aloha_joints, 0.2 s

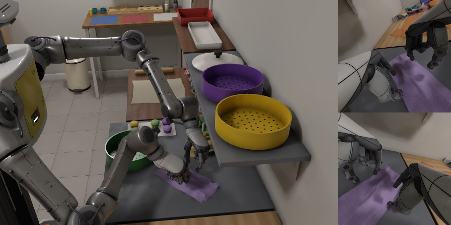R joints 33 30 -53 113 6 -96 98, 617 -121 48, 12 20 -97, 85 -53 0, 26, tips 14 22 134, 17 80 135, 7 47 80, -11 43 71. L joints 86 29 -104 81 105 -20 7, 680 -50 46, -19 -12 -97, -56 83 0, 26, tips 14 -21 134, 16 -80 135, 7 -47 80, -11 -44 71. Torso joints 735. Base. Camera 524 -1027 919, 6 84 -54, 100 -9 -3
[1.503, 0.514, -1.823, 1.421, 1.838, -0.348, 0.129, 0.25, 0.014, -0.021, 0.134, 0.016, -0.080, 0.135, 0.007, -0.047, 0.080, -0.011, -0.044, 0.071, 0.577, 0.521, -0.918, 1.969, 0.111, -1.680, 1.714, 0.25, 0.014, 0.022, 0.134, 0.017, 0.080, 0.135, 0.007, 0.047, 0.080, -0.011, 0.043, 0.071, 0.735, 0.000, 0.000, 0.000]

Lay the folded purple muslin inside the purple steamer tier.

[1.420, 0.490, -1.694, 1.336, 1.912, -0.462, -0.058, 0.26, 0.014, -0.021, 0.134, 0.016, -0.080, 0.135, 0.007, -0.047, 0.080, -0.011, -0.044, 0.071, 0.562, 0.485, -0.925, 1.928, 0.067, -1.670, 1.766, 0.25, 0.014, 0.021, 0.134, 0.017, 0.080, 0.135, 0.007, 0.047, 0.080, -0.011, 0.043, 0.071, 0.735, 0.000, 0.000, 0.000]
